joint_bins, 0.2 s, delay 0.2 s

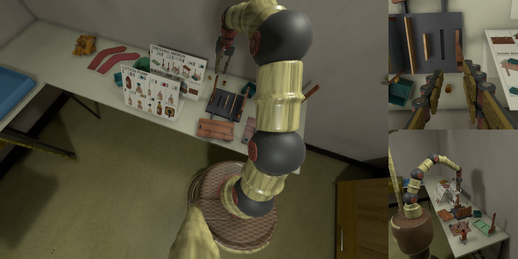R joints -5 26 21 73 0 60 23, 700 58 319, -1 0 -100, 32 95 0, 30. Torso joints 318. Base. Head 2 67. Camera 39 195 985, 39 1 -92, 3 -100 0

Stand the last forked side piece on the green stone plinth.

128 128 128 128 128 128 128 57 128 128 128 128 128 128
